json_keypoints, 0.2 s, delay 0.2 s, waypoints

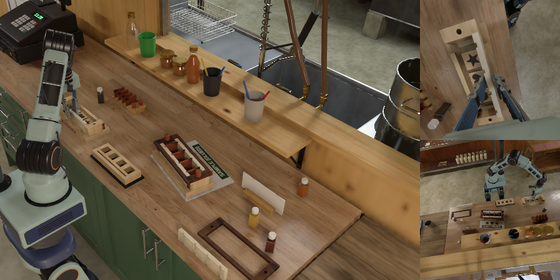R 367 453 984, 1 -1 -100, -100 2 -1, 24. Base. Camera -349 -1091 2103, 57 55 -61, 72 -69 4
{"arm": {"points": [365.8, 454.2, 1104.1, 389.3, 453.0, 984.4, 344.9, 453.8, 983.9]}, "base": [0.0, 0.0, 0.000]}

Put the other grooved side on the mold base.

{"arm": {"points": [366.7, 454.1, 1134.2, 389.3, 452.9, 1014.2, 344.9, 454.0, 1014.1]}, "base": [0.0, -0.1, 0.000]}
